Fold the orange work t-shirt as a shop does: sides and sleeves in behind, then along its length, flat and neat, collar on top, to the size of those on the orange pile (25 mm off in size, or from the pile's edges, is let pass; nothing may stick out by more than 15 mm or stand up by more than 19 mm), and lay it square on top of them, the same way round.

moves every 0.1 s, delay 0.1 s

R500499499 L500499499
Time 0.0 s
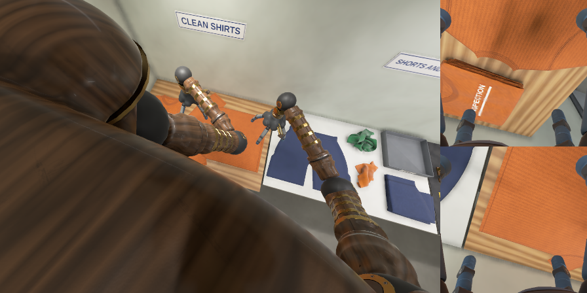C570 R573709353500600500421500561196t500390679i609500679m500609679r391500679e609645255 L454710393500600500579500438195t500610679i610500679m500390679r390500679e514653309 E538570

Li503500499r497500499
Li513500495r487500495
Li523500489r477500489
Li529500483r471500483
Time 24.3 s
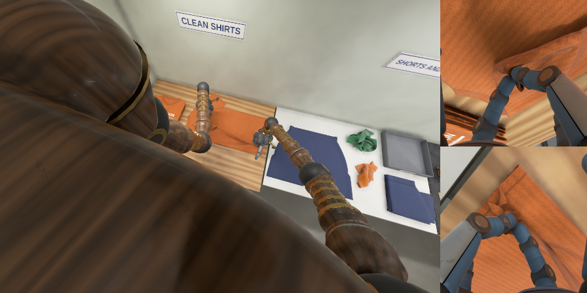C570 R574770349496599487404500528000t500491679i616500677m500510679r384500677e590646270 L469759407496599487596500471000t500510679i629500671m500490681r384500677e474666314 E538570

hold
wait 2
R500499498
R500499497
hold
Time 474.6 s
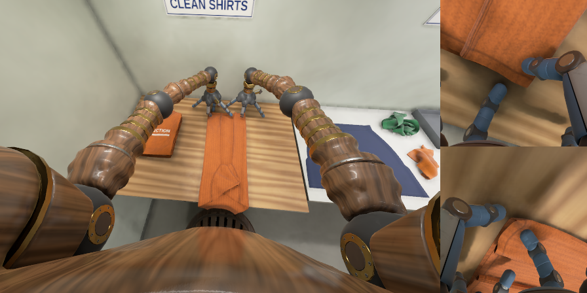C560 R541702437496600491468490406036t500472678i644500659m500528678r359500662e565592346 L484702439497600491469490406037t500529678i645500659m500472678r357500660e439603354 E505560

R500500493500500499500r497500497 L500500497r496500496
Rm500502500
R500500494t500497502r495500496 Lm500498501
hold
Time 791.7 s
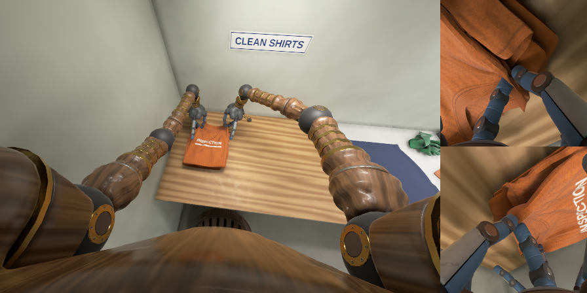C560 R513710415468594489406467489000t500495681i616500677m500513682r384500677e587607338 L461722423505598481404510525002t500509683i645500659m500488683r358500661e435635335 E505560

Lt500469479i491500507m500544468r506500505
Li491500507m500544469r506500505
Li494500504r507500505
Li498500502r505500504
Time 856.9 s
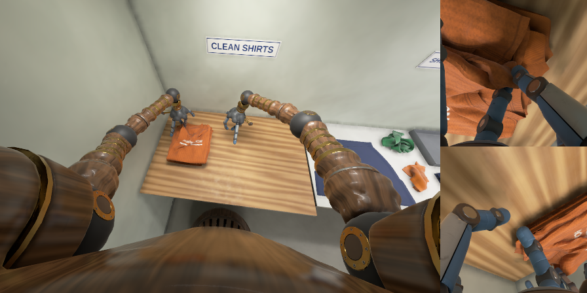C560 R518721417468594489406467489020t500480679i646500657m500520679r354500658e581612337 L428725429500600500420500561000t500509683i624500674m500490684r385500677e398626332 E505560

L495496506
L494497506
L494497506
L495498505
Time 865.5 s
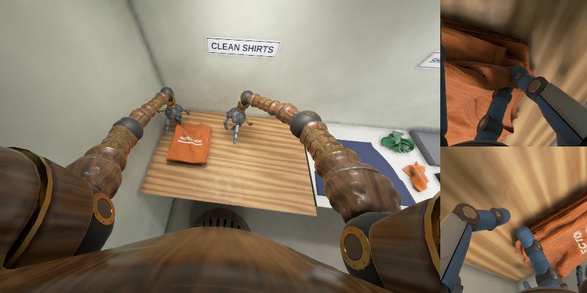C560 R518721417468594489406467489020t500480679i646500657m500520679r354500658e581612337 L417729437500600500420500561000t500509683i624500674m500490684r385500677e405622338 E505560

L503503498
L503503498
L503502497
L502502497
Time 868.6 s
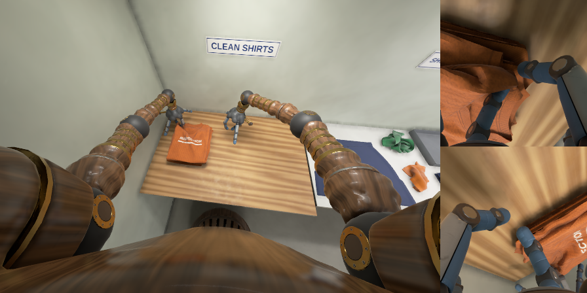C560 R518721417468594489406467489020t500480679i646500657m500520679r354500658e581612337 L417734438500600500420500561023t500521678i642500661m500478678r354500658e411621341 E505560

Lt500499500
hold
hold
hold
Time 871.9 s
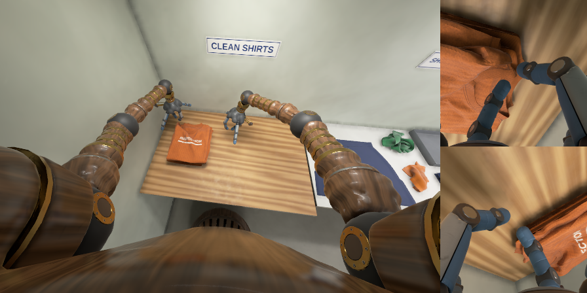C560 R518721417468594489406467489020t500480679i646500657m500520679r354500658e581612337 L417718440500600500420500561020t500520679i646500657m500480679r354500658e402617340 E505560

L502495495500499500500
L504493491500497500500
L506491488500494500500
L508490487500493500500
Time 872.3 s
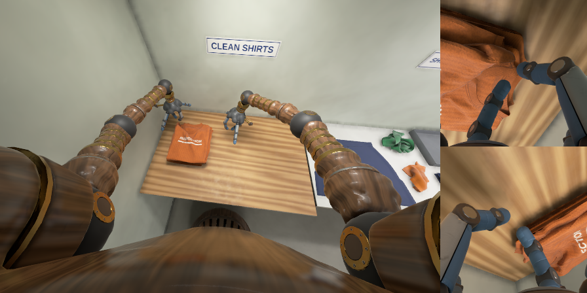C560 R518721416468594489406467489020t500480679i646500657m500520679r354500658e581612336 L418717438500600500418500558020t500520679i646500657m500480679r354500658e399618338 E505560

L509489486500493500500
L508489487500493500500
L507491489500494500500
L506493491500496500500
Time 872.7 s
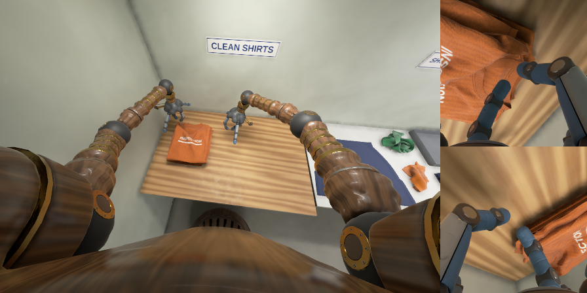C560 R518721417468594489406467489020t500480679i646500657m500520679r354500658e581612337 L421713433500600501412500548020t500520679i646500657m500480679r354500658e393621333 E505560

hold
L501498497
L501498498
hold
hold
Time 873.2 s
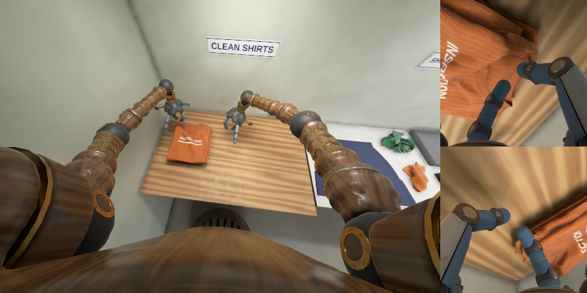C560 R518721417468594489406467489020t500480679i646500657m500520679r354500658e581612337 L422711431500600500411500546020t500520679i646500657m500480679r354500658e392622332 E505560

L504498497500499500500
L507497494500498500500
L510496492500497500500
L512495490500497500500
L513495490500497500500
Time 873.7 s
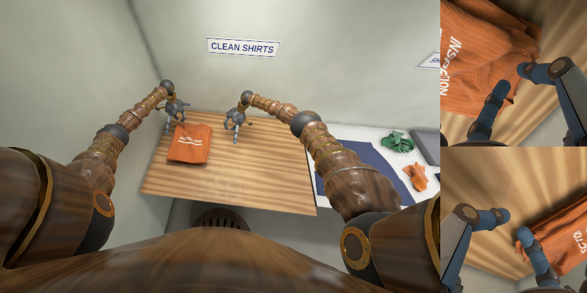C560 R518721417468594489406467489020t500480679i646500657m500520679r354500658e581612337 L424711430500600500410500544020t500520679i646500657m500480679r354500658e391623330 E505560

L512495490500496500500e502499502
L510496491e502498503
L507497493500498500500
hold
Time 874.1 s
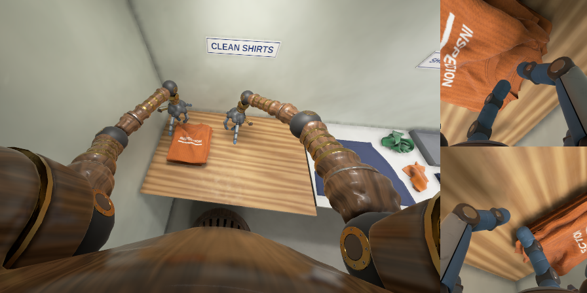C560 R518722417468594489406467489020t500480679i646500657m500520679r354500658e581612337 L429709426500600501408500539020t500520679i646500657m500480679r354500658e390625329 E505560

L502498498
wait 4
L501499499
hold
hold
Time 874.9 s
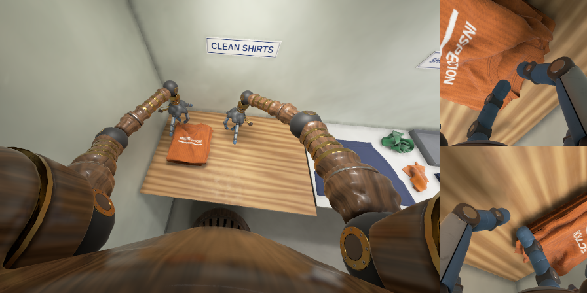C560 R518722417468594489406467489020t500480679i646500657m500520679r354500658e581612337 L430709425500600500408500538020t500520679i646500657m500480679r354500658e390625328 E505560

L502499499499497501500t500503500m500497499
L503499499499495501500t500508500m500492499
L504499500500494500500t500513500m500486500
L504499500500492500500t500516501m500483501
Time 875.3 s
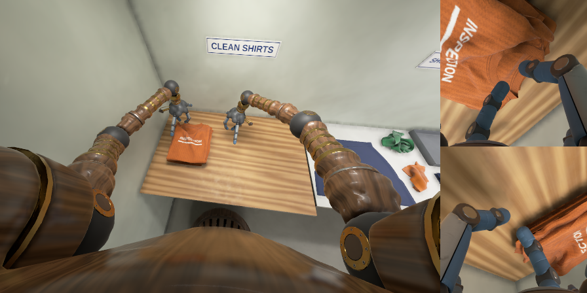C560 R518722417468594489406467489020t500480679i646500657m500520679r354500658e581612337 L431709426500600499406500534030t500525678i646500657m500476678r354500658e391625329 E505560

L505499500499490500500t500515501m500484501
L507499500499490500500t500509500
L507500500499489501500
L507501500499487501500
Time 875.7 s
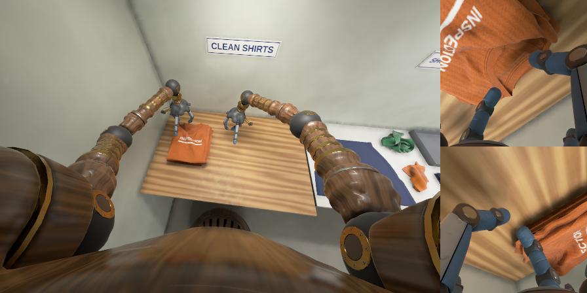C560 R518722417468594489406467489020t500480679i646500657m500520679r354500658e581612337 L433709426500600498402500519064t500542679i646500657m500459679r354500658e394625330 E505560

L508501500499486500500t500501500
L508501500499486500500
L507502500499485501500
L508502501499485501500
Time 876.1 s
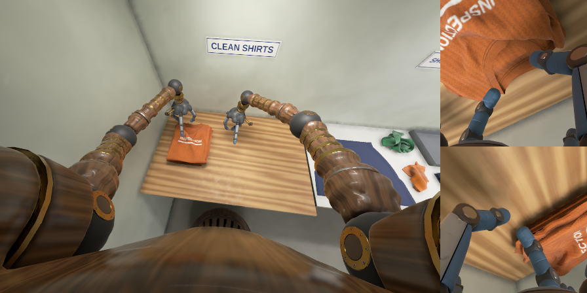C560 R518722417468594489406467489020t500480679i646500657m500520679r354500658e581612337 L436711427500600496400500497066t500543679i646500657m500457679r354500658e397626332 E505560

L509503501499484501500
L509504501499484501500
L509505501499484501500
L508505501499484501500
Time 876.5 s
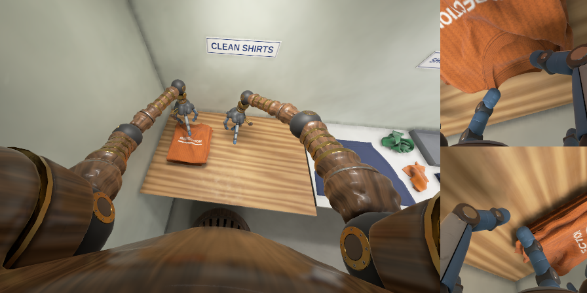C560 R518722417468594489406467489020t500480679i646500657m500520679r354500658e581612337 L439713428500600494404498473066t500543679i646500657m500457679r354500658e403627334 E505560

L508506500499484500500
L508506500499485500500
L508506500499485501500e515495509
L507507500499485501500
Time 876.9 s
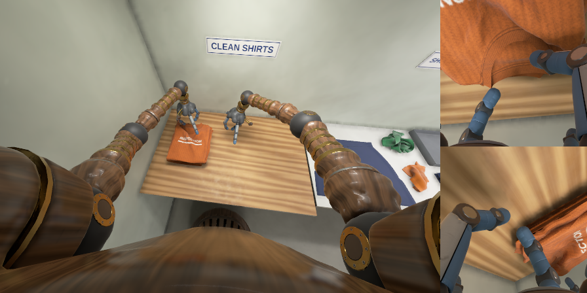C560 R518722417468594489406467489020t500480679i646500657m500520679r354500658e581612337 L442716429501600492413497450066t500543679i646500657m500457679r354500658e408627336 E505560

L506507501500486500500
L506506500500488500500
L506506499499489501500
L506506500499489501500
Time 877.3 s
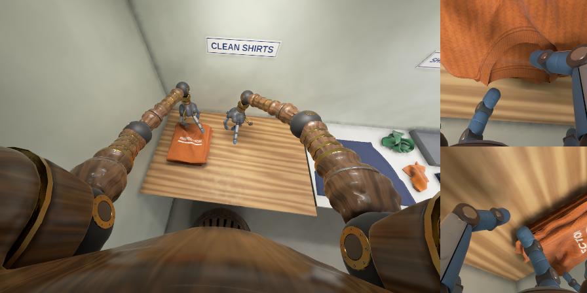C560 R518721417468594489406467489020t500480679i646500657m500520679r354500658e581612337 L445719430502600491426495433066t500543679i646500657m500457679r354500658e412627337 E505560

L505505500500490500500
L504504499500492500500
L504504499500493500500
L503503499500494500500
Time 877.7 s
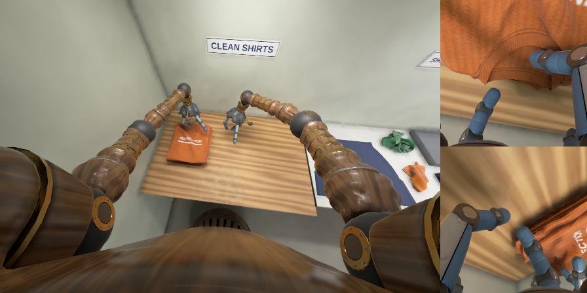C560 R518721417468594489406467489020t500480679i646500657m500520679r354500658e581612337 L447722430503599490436494423066t500543679i646500657m500457679r354500658e416627338 E505560

L502501498
hold
hold
hold
hold
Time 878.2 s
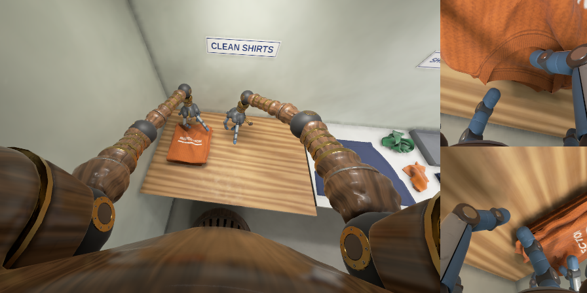C560 R518721417468594489406467489020t500480679i646500657m500520679r354500658e581612337 L448723430504599490439494421066t500543679i646500657m500457679r354500658e417627339 E505560

hold
hold
L500498497
hold
L500499498
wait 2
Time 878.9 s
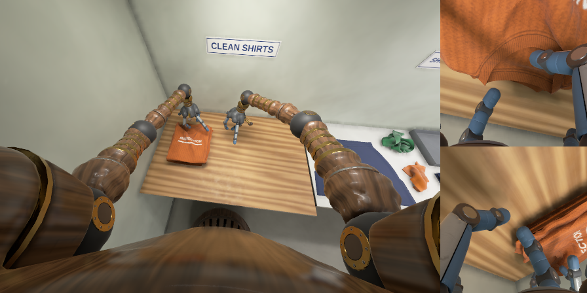C560 R518721417468594489406467489020t500480679i646500657m500520679r354500658e581612337 L447723430503599490439494421066t500543679i646500657m500457679r354500658e417627339 E505560

L499500497
L498503496
L498506495
L498507494
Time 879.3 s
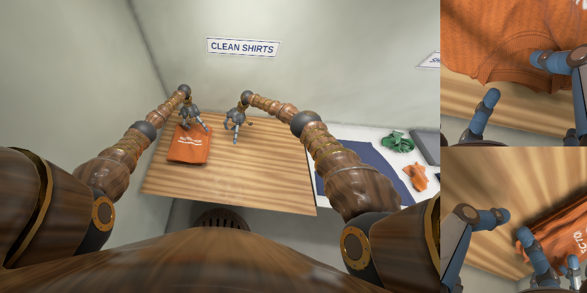C560 R518721417468594489406467489020t500480679i646500657m500520679r354500658e581612337 L447724430504599490439494421066t500543679i646500657m500457679r354500658e417627338 E505560

L497508494
L497509494
L497509494
L497509494501500500500
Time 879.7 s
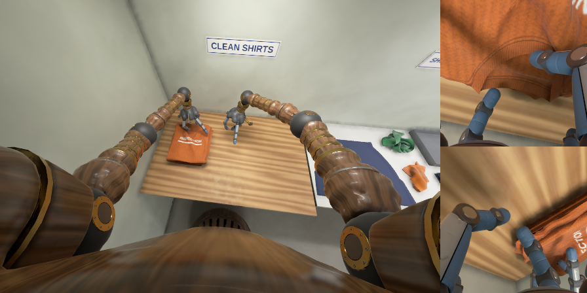C560 R518721417468594489406467489020t500480679i646500657m500520679r354500658e581612337 L446728428504599490439494421066t500543679i646500657m500457679r354500658e417629337 E505560

L498509495
L499508495
L499506496
L499505497
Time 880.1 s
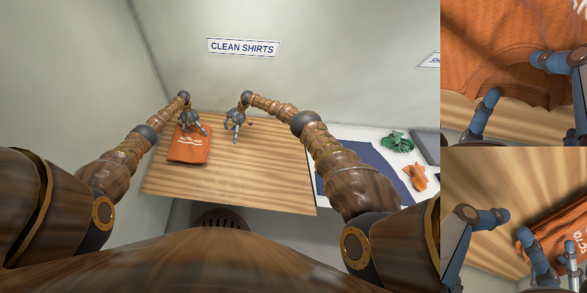C560 R518721417468594489406467489020t500480679i646500657m500520679r354500658e581612337 L444733427504599491439495421066t500543679i646500657m500457679r354500658e417631336 E505560

L500504498
L500503497
hold
L500501497500500500500
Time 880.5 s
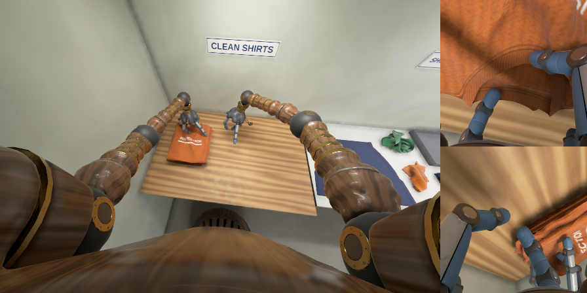C560 R518721417468594489406467489020t500480679i646500657m500520679r354500658e581612337 L444735427504600491439495421065t500543679i646500657m500458678r354500658e418631336 E505560

hold
Lm500498501
L500501497
hold
Lt500499500
hold
Lm499497501
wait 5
Lm499497502
hold
hold
Lt500500499m499496501
hold
Lm499496502
L500501497m499496502
